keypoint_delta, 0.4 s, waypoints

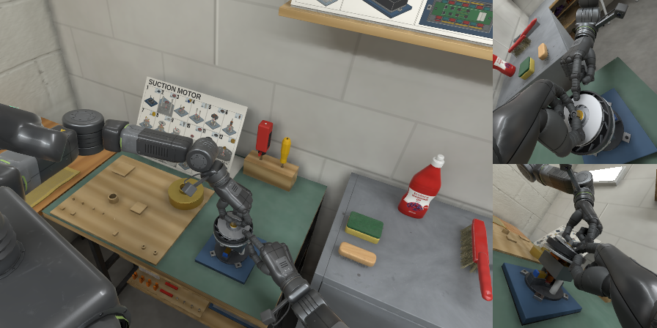R 76 791 561, -42 65 63, -28 -76 59, 0, tips 33 78 95, 29 114 120, 6 40 64, -10 37 58, -22 37 55. L 17 740 622, 0 100 0, -92 0 39, 1, tips 19 -35 106, 18 -58 109, 6 -45 62, -10 -43 56, -22 -42 50. Base. Camera 868, 4 64 77, 100 -7 0

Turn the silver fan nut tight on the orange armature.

R497509504506510492505511493t500500500i495466507m500499500r500500500l500500500 L499500498504500498497500504t500501500i500499500m500501500r500500500l501501501
